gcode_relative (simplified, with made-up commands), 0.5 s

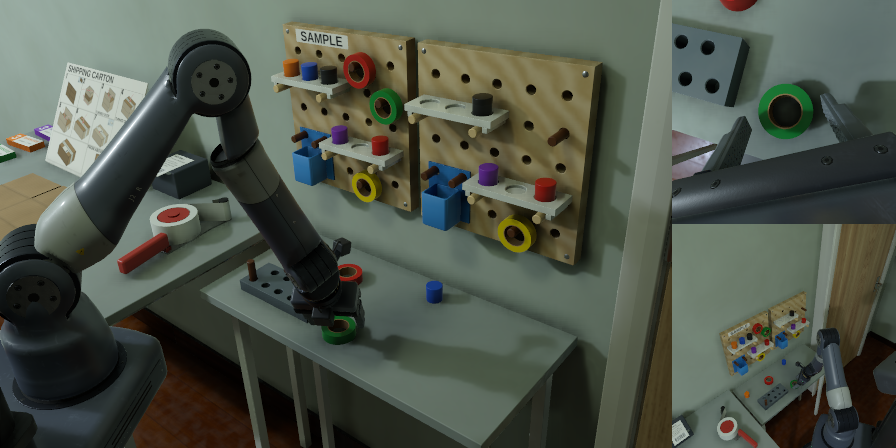R 352 -341 41, 51 -2 -86, -3 -100 1, 80. Camera -618 -588 793, 85 20 -48, 19 -98 -8

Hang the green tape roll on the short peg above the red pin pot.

G91 G1 X5.7 Y-0.3 Z-20.6 A0.3 B0.6 C0.0 S80.1
